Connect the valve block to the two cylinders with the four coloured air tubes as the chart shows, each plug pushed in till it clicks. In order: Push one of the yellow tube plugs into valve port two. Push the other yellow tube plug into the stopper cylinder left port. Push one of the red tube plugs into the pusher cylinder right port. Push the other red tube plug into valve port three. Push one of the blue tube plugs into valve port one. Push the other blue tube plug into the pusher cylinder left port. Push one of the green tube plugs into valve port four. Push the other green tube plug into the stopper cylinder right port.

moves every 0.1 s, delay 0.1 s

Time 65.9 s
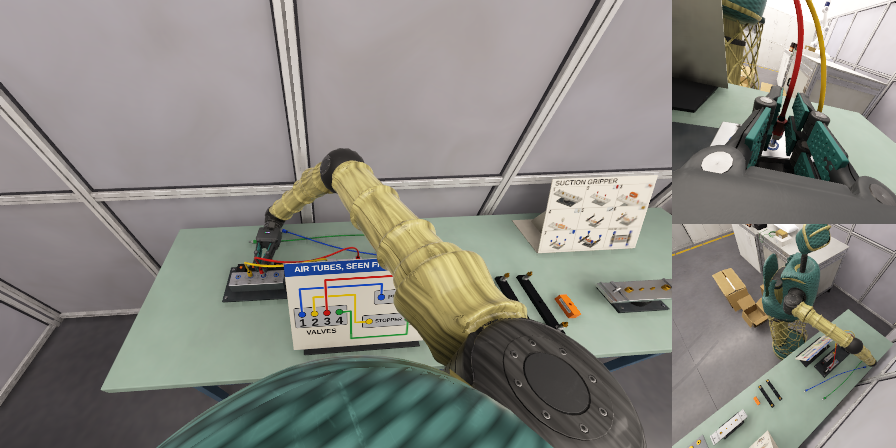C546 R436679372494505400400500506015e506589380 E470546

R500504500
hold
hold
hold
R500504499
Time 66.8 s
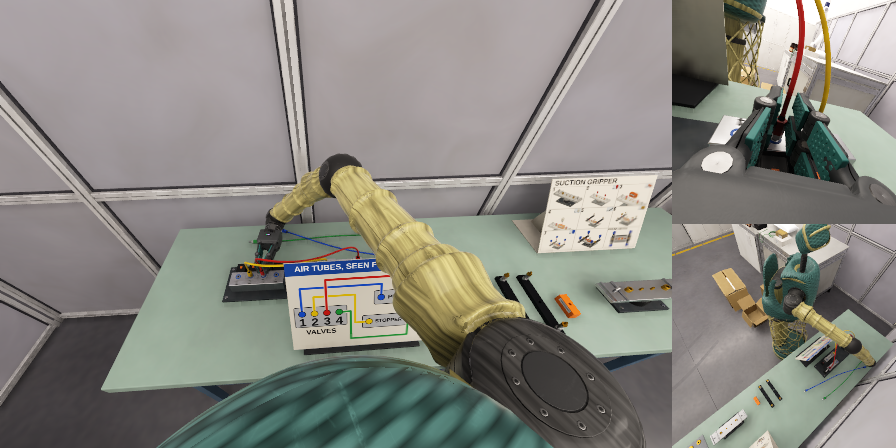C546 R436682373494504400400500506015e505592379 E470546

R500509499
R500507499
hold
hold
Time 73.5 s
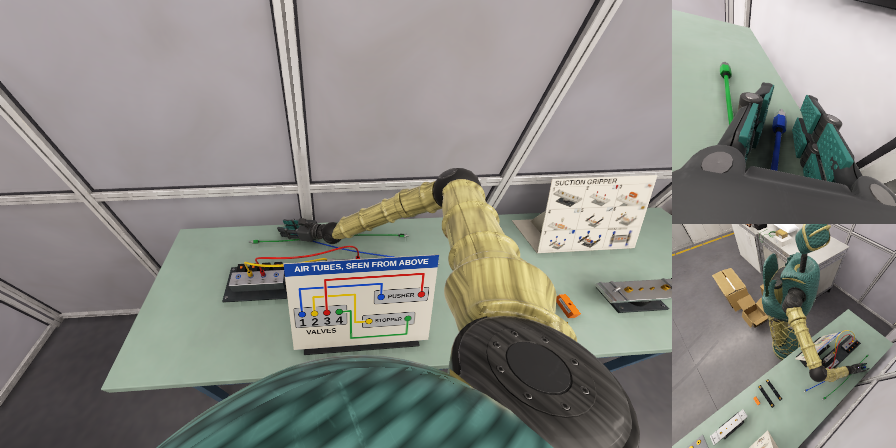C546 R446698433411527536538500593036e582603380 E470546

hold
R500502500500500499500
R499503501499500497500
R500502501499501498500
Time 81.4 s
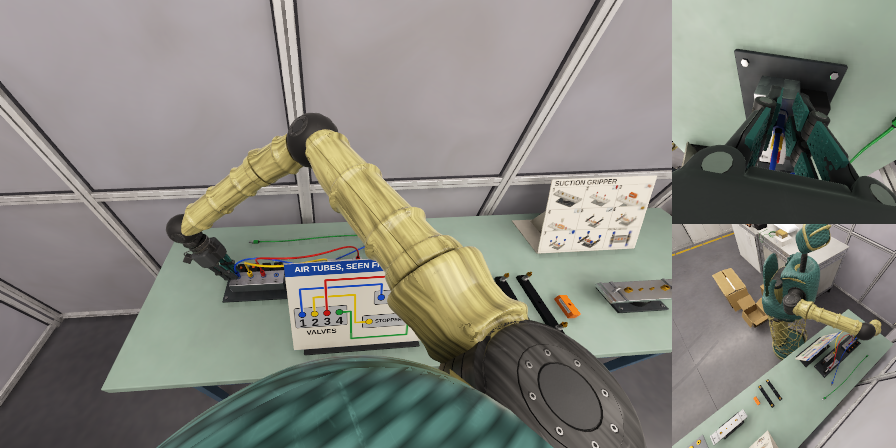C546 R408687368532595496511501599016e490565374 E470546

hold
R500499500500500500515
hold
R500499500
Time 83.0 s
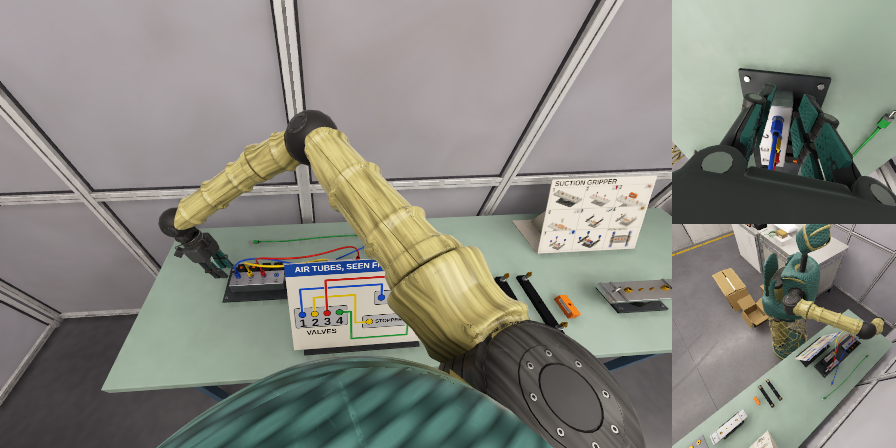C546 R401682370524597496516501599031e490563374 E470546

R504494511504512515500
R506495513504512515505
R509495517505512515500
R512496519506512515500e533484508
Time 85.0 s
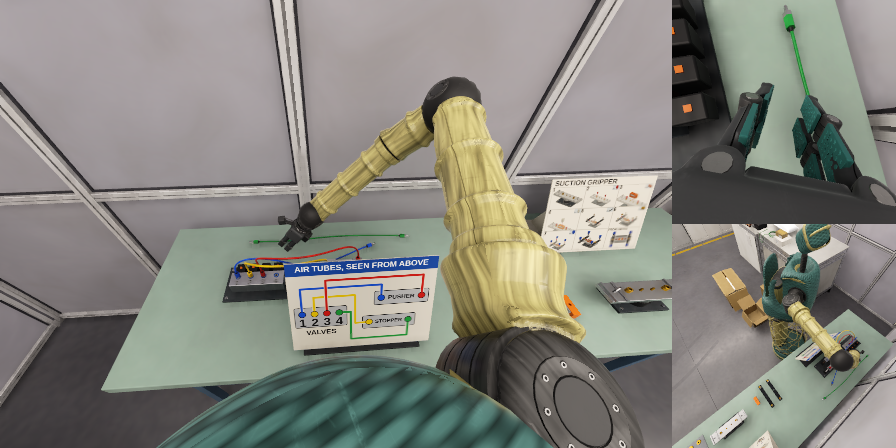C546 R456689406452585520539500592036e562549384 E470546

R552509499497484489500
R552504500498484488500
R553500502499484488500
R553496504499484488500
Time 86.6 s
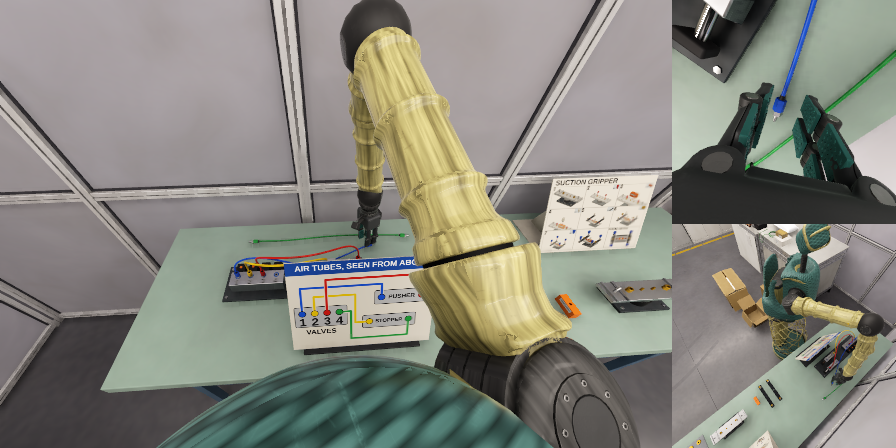C546 R532691413505600502453501588036e517520373 E470546

hold
R496507496500503500500
R493514493500505500500
R495514495
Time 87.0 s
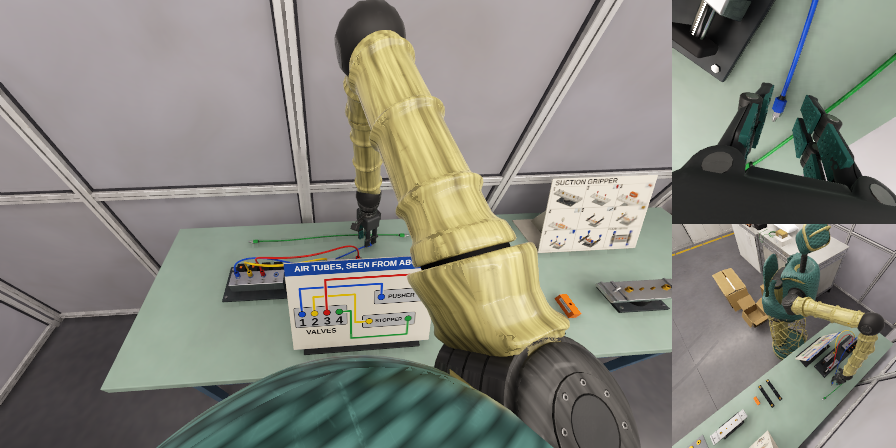C546 R531693413506600503454500589036e515522373 E470546

R498510498
R499509499
R500510499
R500509500500501500500
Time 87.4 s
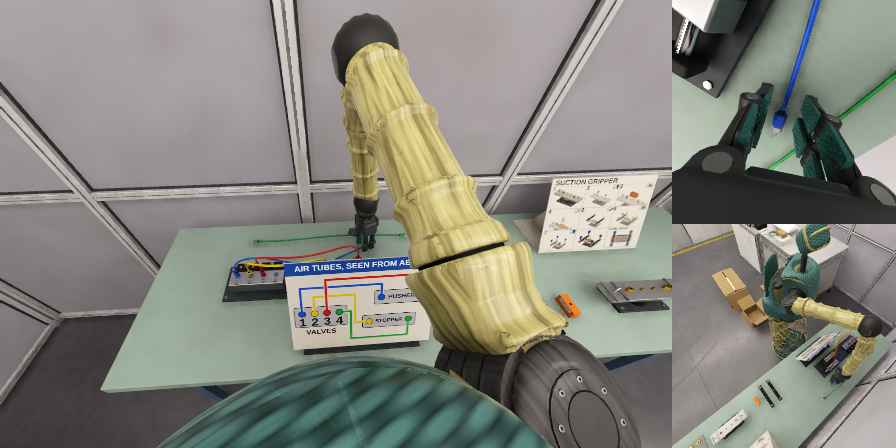C546 R530698411506600503456500590036e514526374 E470546

R499507501
R499504500
R500502499
hold
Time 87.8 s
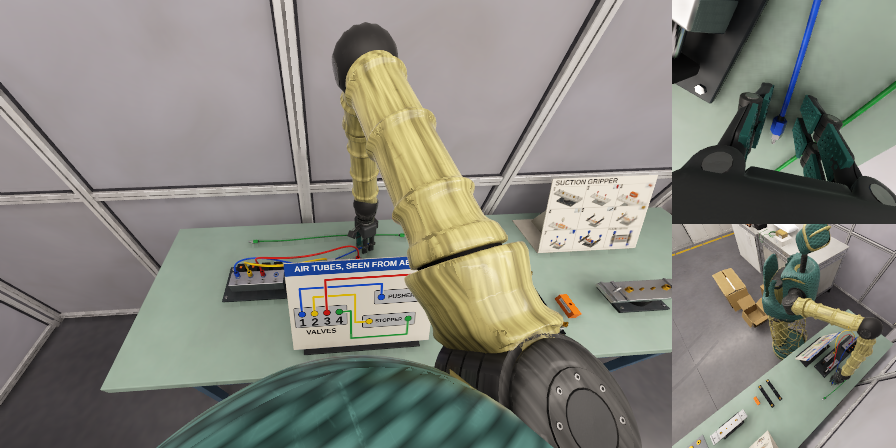C546 R530701412506600503457500590036e514529375 E470546

hold
R500501499500500500490
R500500499500500500490
R500500500500500499490
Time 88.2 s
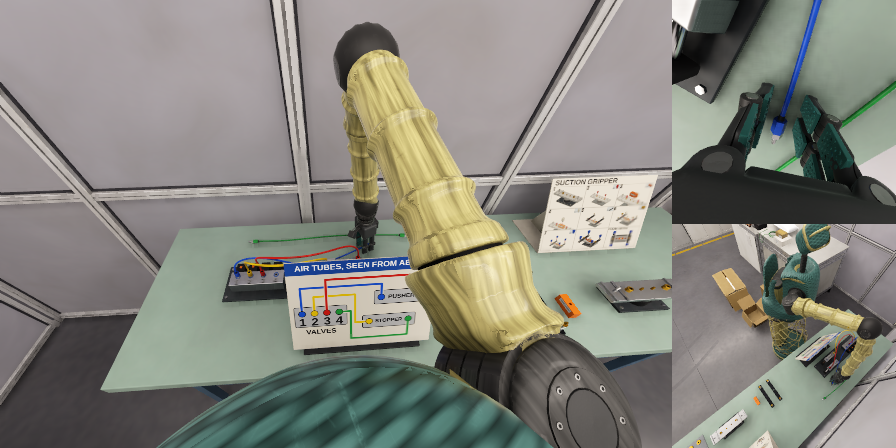C546 R530701412506600503457500590036e515528375 E470546

hold
hold
R500501499500500500467
hold
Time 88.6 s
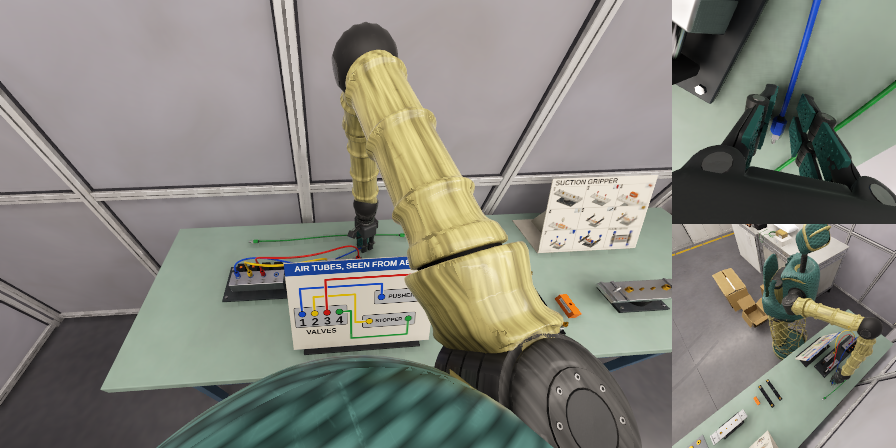C546 R530701412506600503457500590025e514529375 E470546

hold
hold
hold
hold
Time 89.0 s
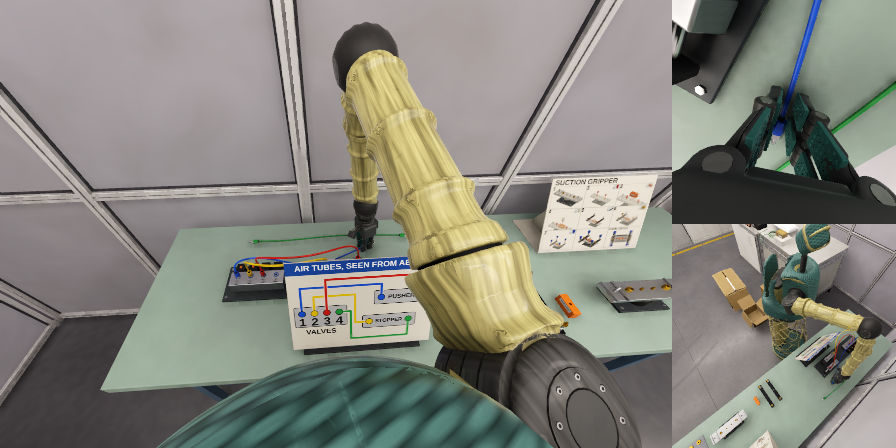C546 R530701412506600503457500590015e514529375 E470546

R500499500
R500497499499502503500
R499495499497505507500
R499494499496507511500
R498493499495509514500
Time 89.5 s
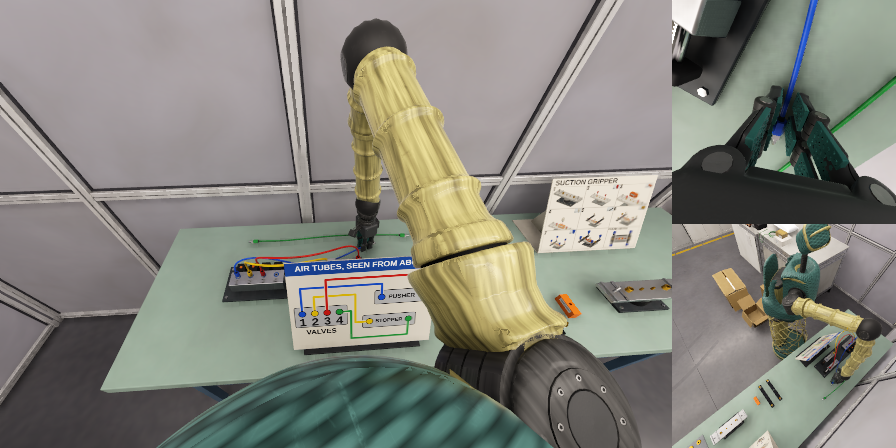C546 R530700411502600501460500592015e520527376 E470546

R498491498494509516500
R498489498494508517500
R498488498495506518500
R498487497496505519500
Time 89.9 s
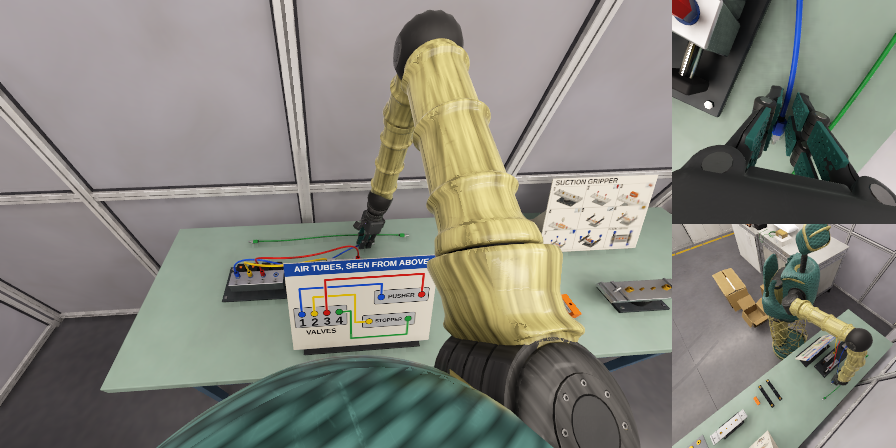C546 R529696411480598494472501596015e545525378 E470546

R497486496495502519500
R495485496495500519500
R493484495495497519500
R492484492495495519500
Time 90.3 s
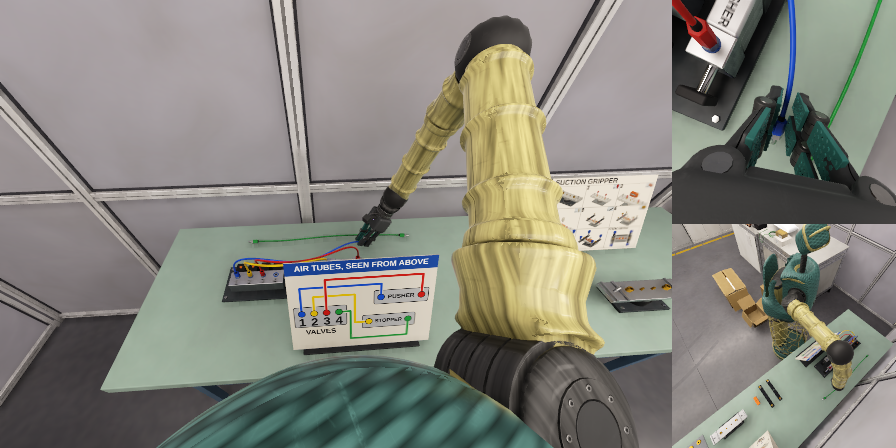C546 R528690410454588488476501597015e573527376 E470546

R490485489495493518500
R487486489495492517500
R484487490494491516500
R480488490494490516500
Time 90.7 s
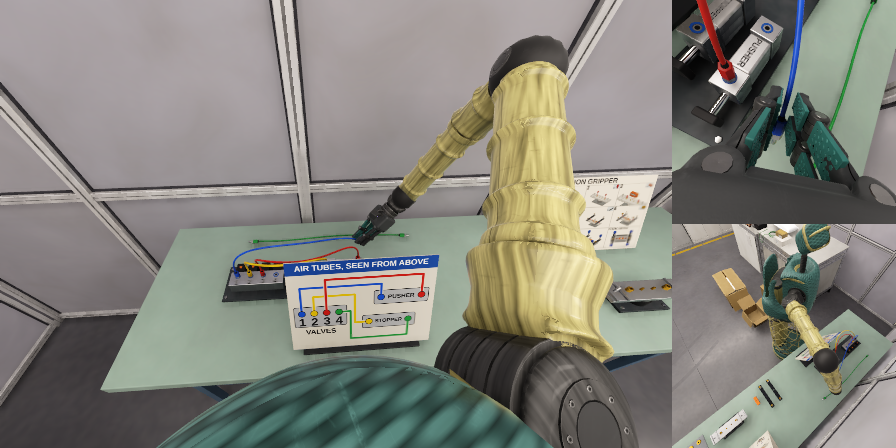C546 R523684406435572477467500594015e588534374 E470546

R479487490493489515500
R479486490493489514500
R479485488493488514500
R480485485492488513500
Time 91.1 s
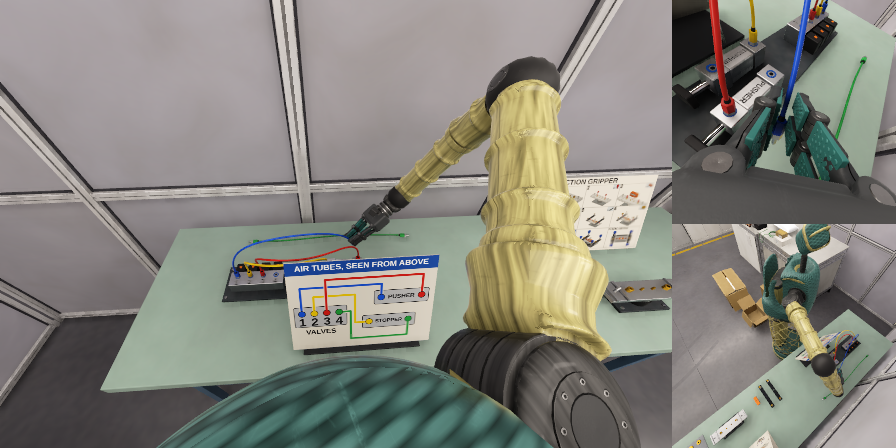C546 R515678402426553459452500588015e590542376 E470546

R480485483491488512500
R480486481491487512500
R481489479491487512500
R482494479490488511500
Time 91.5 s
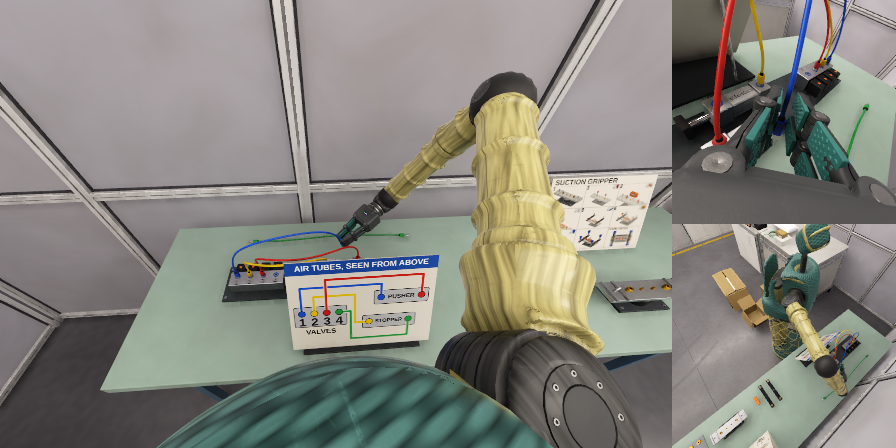C546 R507672395427533440436500577015e585549380 E470546

R484500481489488510500
R488505484490488510500
R492508489491490508500
R495507493493493505500
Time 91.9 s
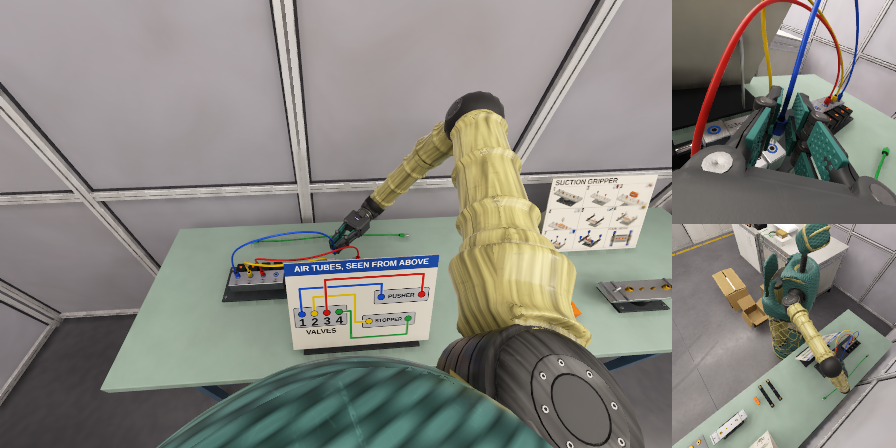C546 R501671387436512424423500564015e576560384 E470546

R497504496497496502500
hold
R500499499500500500500
R499499499
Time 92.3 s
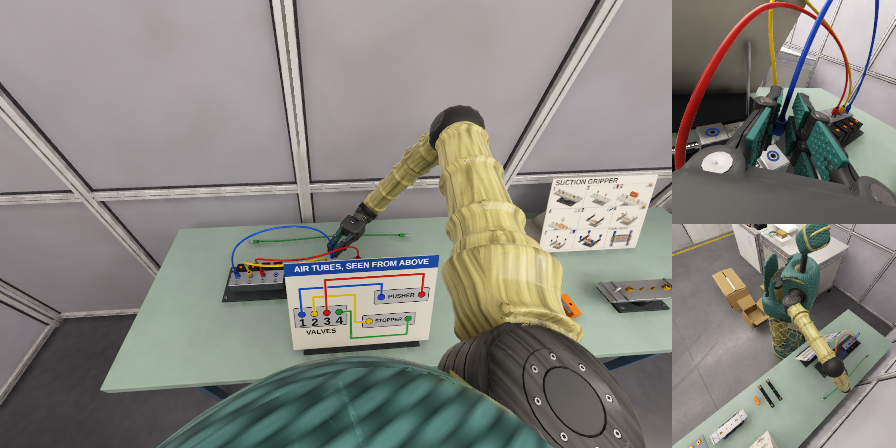C546 R499673385442505419419500559015e571566385 E470546

hold
R500500500
hold
hold
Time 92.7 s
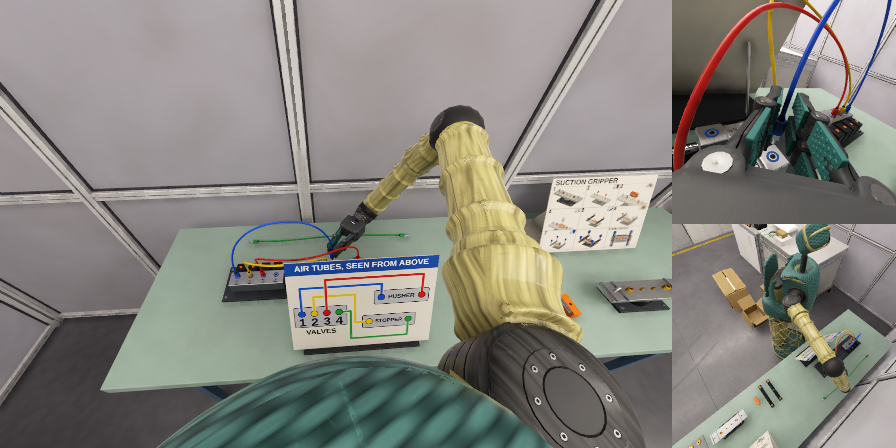C546 R499673385441505419419500559015e571566385 E470546

hold
hold
hold
hold
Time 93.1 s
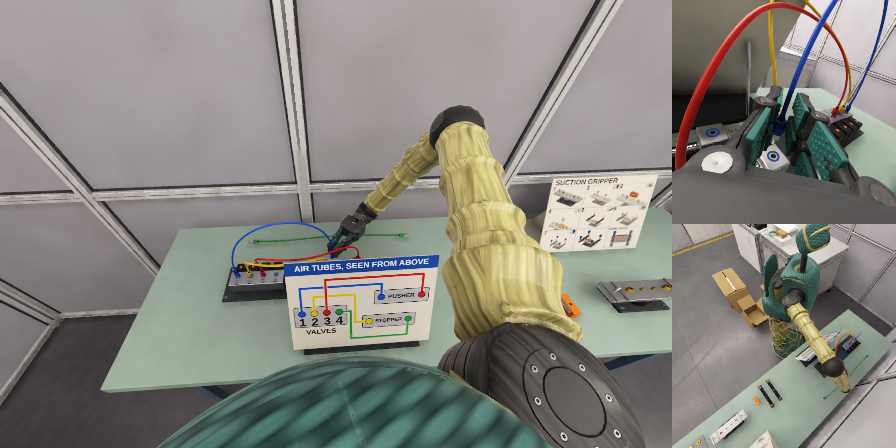C546 R500673385441505419419500559015e571566385 E470546

R499500500
R496505501
R494511502
R495513501
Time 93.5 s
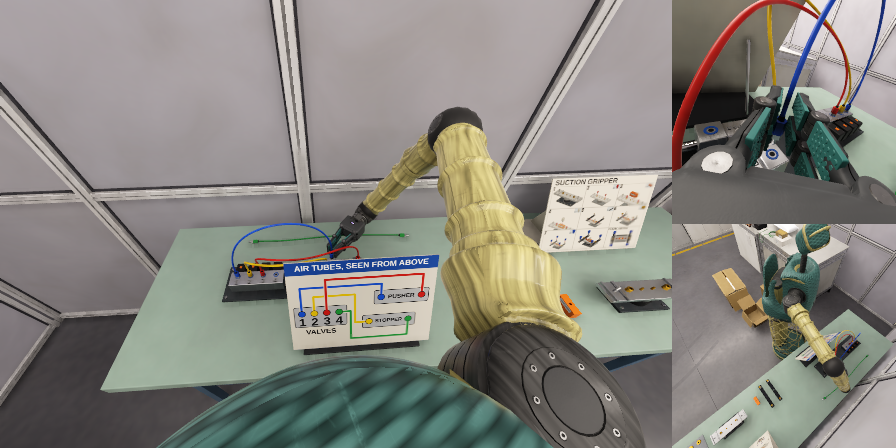C546 R499675386441505419419500559015e570567385 E470546

R498511500
R500507499
R500505499
R500504499
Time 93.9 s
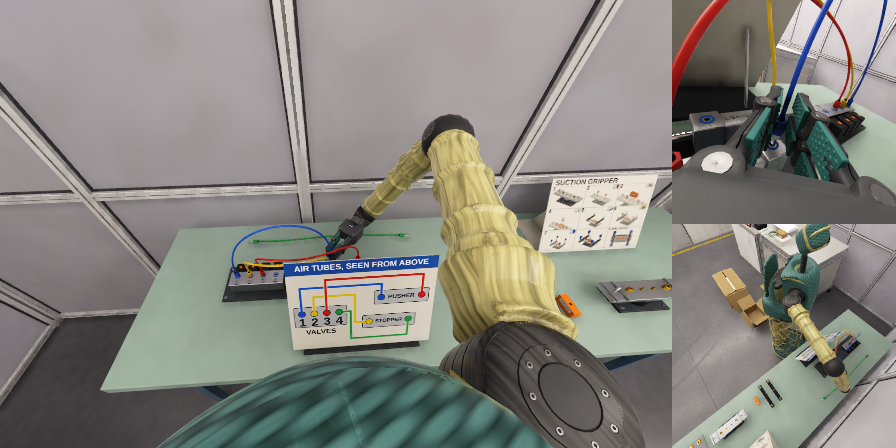C546 R498679386441505419419500559015e567571386 E470546

R500504499
R499503499
hold
hold
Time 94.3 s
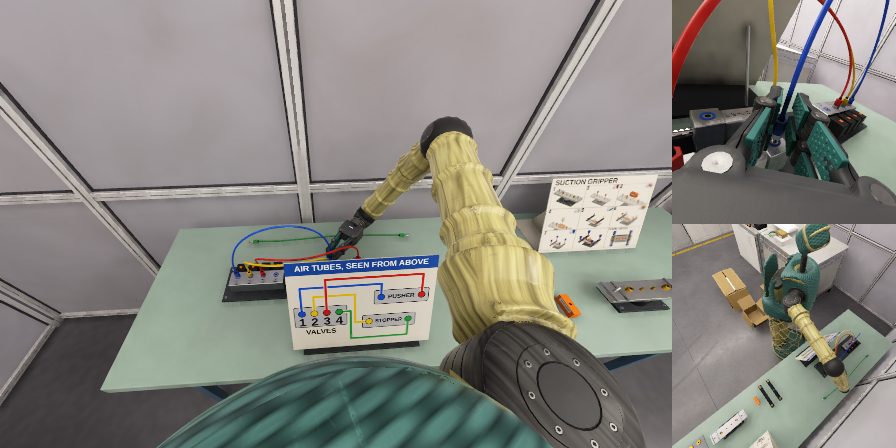C546 R498680386441505419419500559015e567572386 E470546

R499503500
R500506500
R500508500
R499508499
R499509499
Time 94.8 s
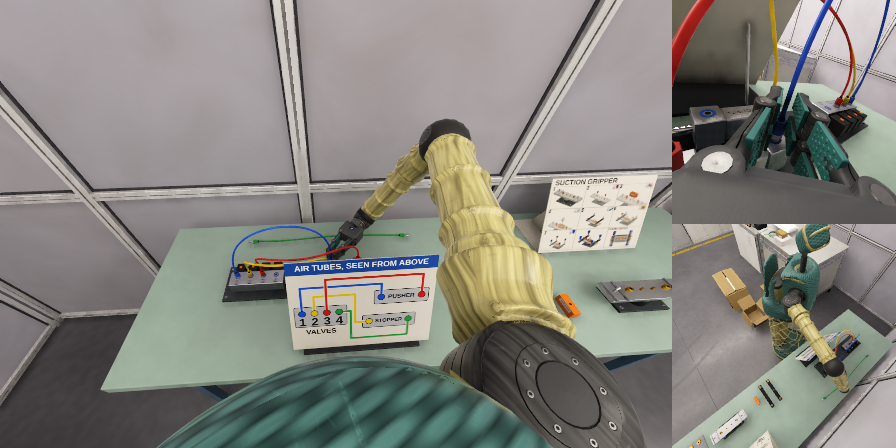C546 R498682386441504419419500559015e566574386 E470546

R499508499
hold
hold
hold
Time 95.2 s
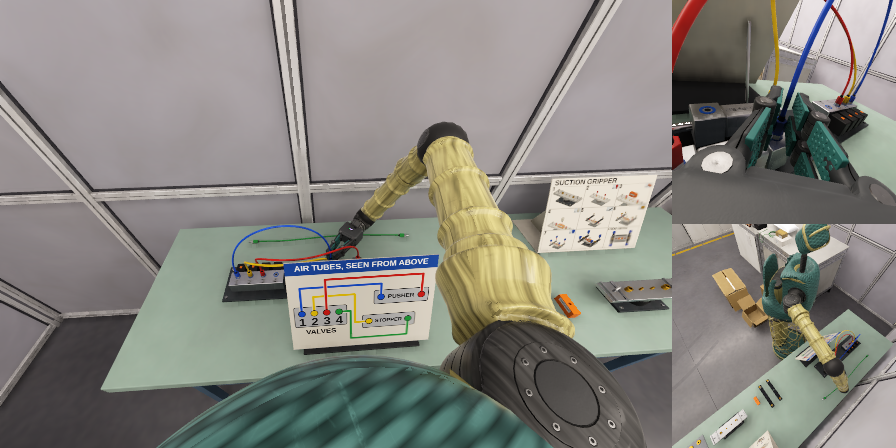C546 R498683387441503419419500559015e566575387 E470546

R500502500
R499499499
hold
hold
R500499500
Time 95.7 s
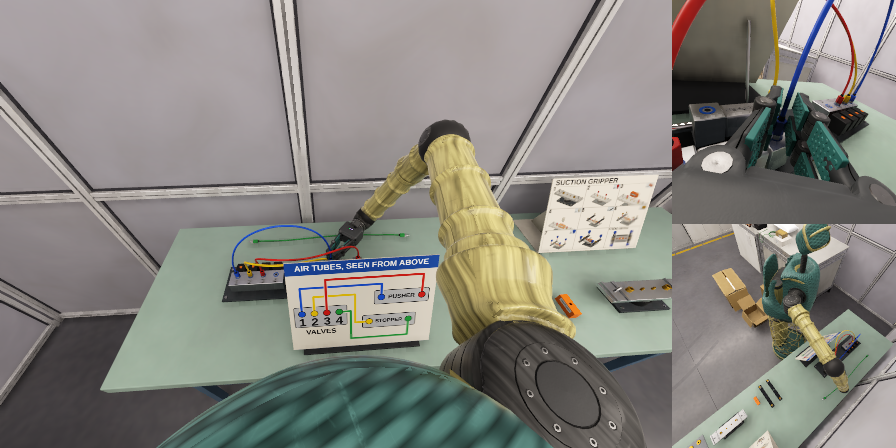C546 R498682386441504419419500559015e566574386 E470546

R500499500500500500515
hold
hold
hold
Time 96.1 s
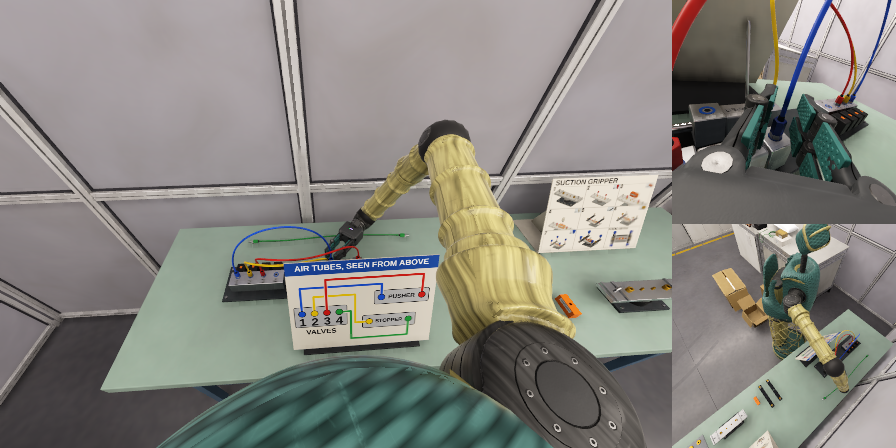C546 R498682386441504419419500559031e566574386 E470546

hold
R500499500501500500500
R501499502502500499500
R503498504504500497500
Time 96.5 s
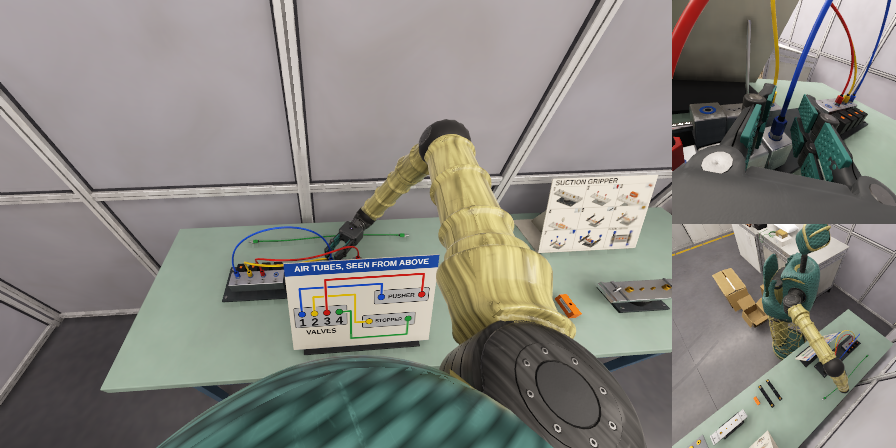C546 R498682386441505419419500559031e567574386 E470546

R504497506506500495500
R506496508509500493500
R507495509511499492500
R506494507510496494500
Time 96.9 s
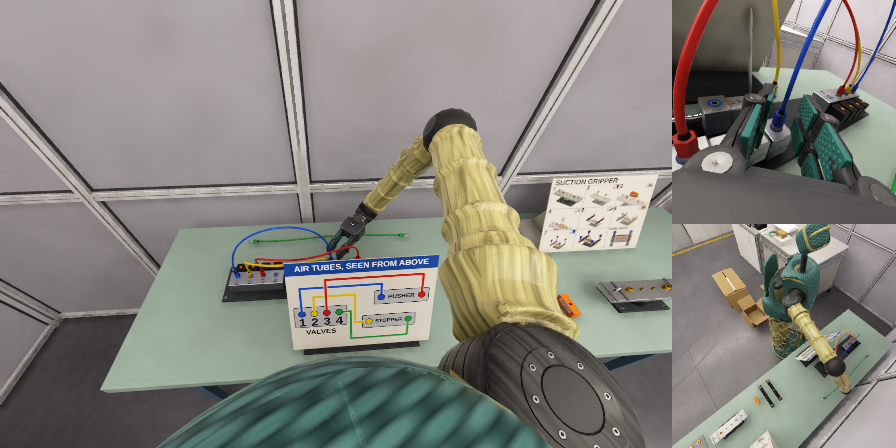C546 R501681390442519420419500559031e567568386 E470546

R504494505507493495500
R504493504508490494500
R505490504510487494500
R506485504512485494500
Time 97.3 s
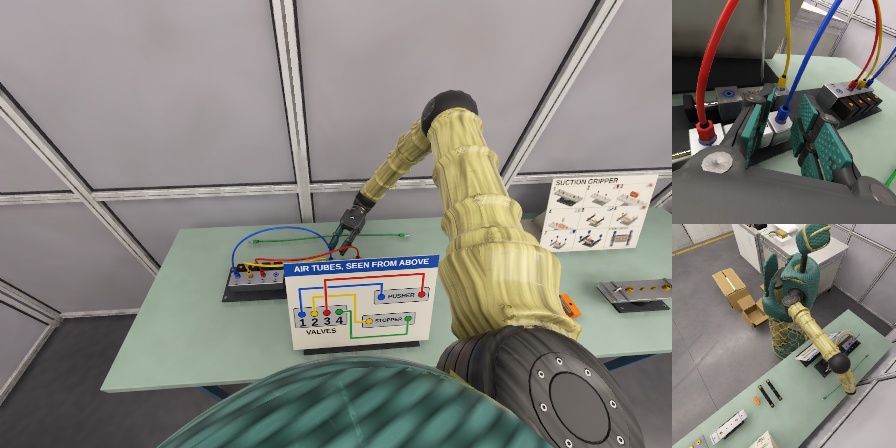C546 R503679392454534418413500549031e564558385 E470546

R505481503512485494505
R502477504512485495500
R498476505512484496500
R490475506511484497500
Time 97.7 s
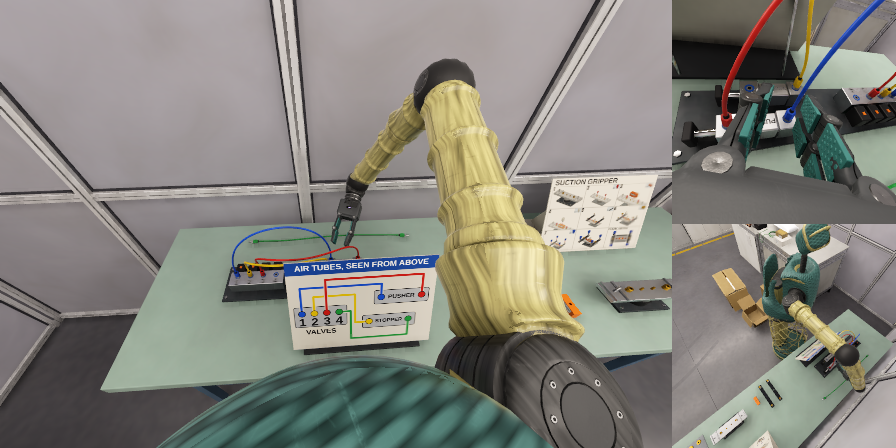C546 R505670394475551418404500529036e556543384 E470546

R482476508512484497500
R475479509512484498500
R471484509512484498500
R469489509511484499500
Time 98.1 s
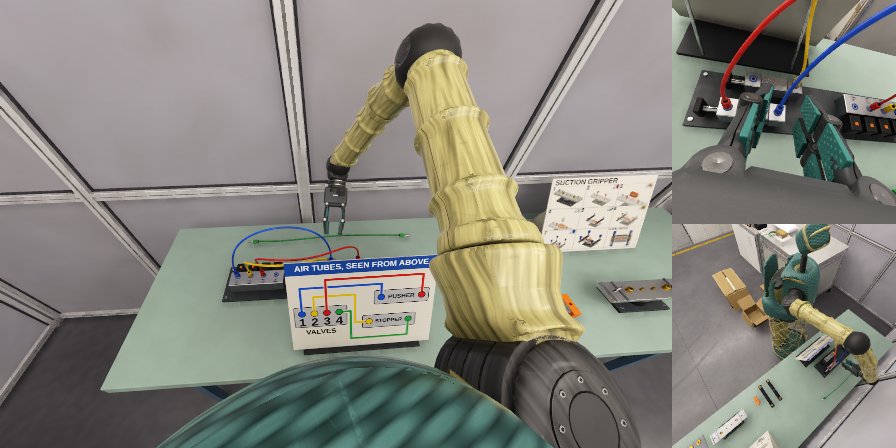C546 R497661398495566425400500506036e543529380 E470546

R468491509511484500500
R468494509511484501500
R468496509511484502500
R467498509511484502500
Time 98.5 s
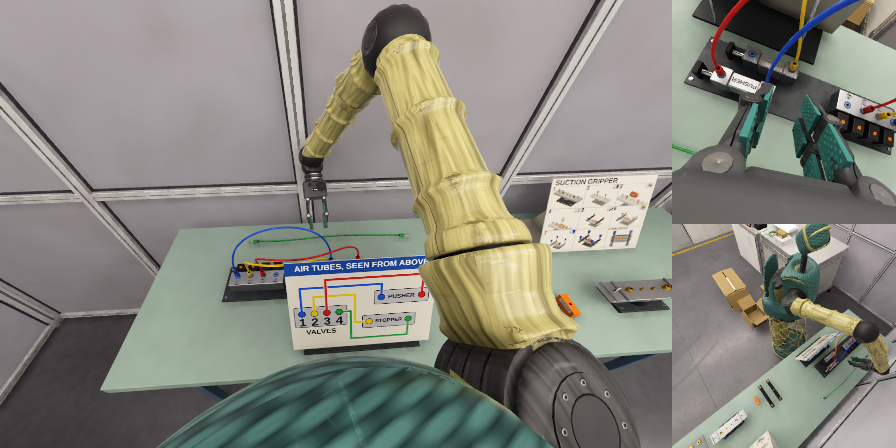C546 R481658402513579440402500479036e523522375 E470546

R467499509511484503500
R467501509510484504500
R468503509510484504500
R468505509510483504500
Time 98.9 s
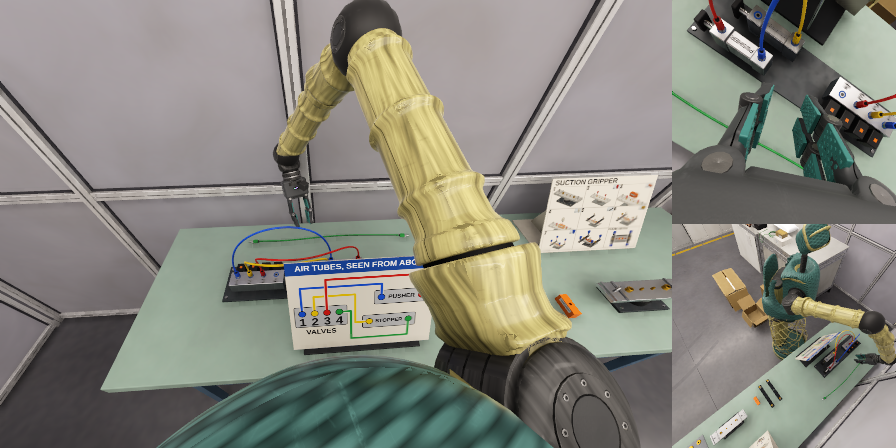C546 R469658406521586454409500458036e514520372 E470546

R467506509509483505500
R467507508508483506500e483503495
R469509508508483506500e485504496
R470512508508484507500
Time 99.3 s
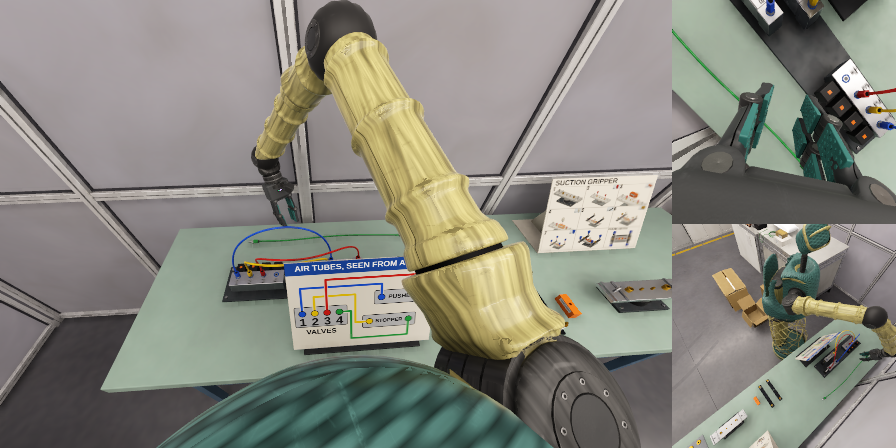C546 R455661410523593471423500437036e504521369 E470546

R469514508507484507500
R469515508506483507500
R470516507506483507500
R472518507506483508500
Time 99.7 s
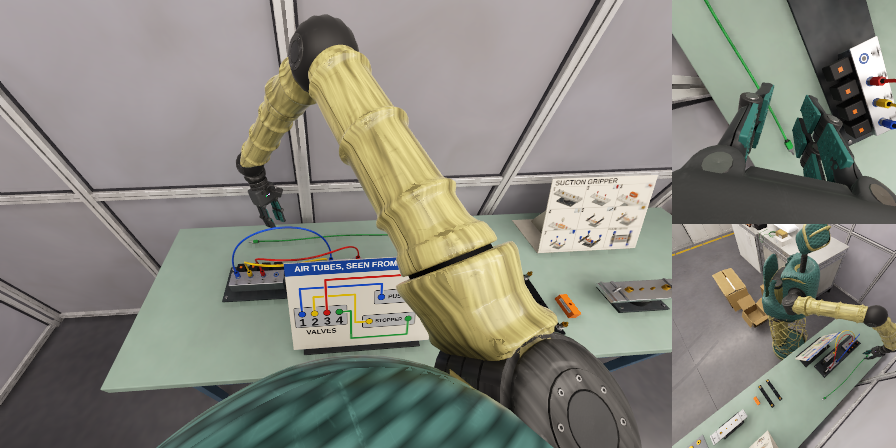C546 R441667413519597486441500419036e497525367 E470546

R473519507505482508500
R475521506504482508500
R476524505503483508500
R478526505503483509500
